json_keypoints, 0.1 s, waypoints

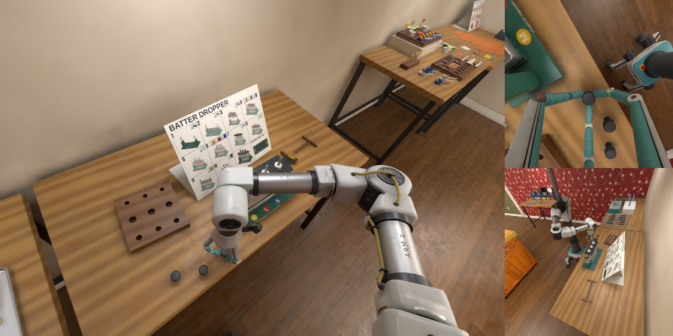R 421 -278 885, 0 0 -100, -36 93 0, 23, tips 0 -19 198, 15 9 199, -15 9 199. Base. Camera 266 -92 1627, 34 -53 -78, -73 -67 13
{"arm": {"points": [420.7, -277.7, 1004.7, 429.1, -297.9, 884.8, 413.5, -257.5, 884.7], "thumb": [0.0, -18.7, 198.4], "index": [15.5, 8.7, 198.6], "middle": [-15.5, 8.5, 198.6]}, "base": [0.0, 0.0, 0.000]}

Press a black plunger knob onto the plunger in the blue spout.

{"arm": {"points": [420.8, -278.9, 1012.4, 425.7, -291.1, 892.4, 416.2, -265.7, 892.5], "thumb": [0.0, -1.9, 192.9], "index": [-5.7, -3.9, 189.9], "middle": [5.8, -3.0, 189.9]}, "base": [0.0, 0.4, 0.000]}
